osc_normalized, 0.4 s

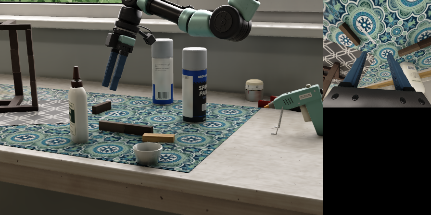R 527 76 97, 19 29 -94, -82 57 1, 51. Camera -313 1266 389, 48 -84 -24, -87 -49 -1

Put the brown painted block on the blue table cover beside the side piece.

[0.316, -0.244, -0.155, 0.027, -0.008, 0.207, -0.28]
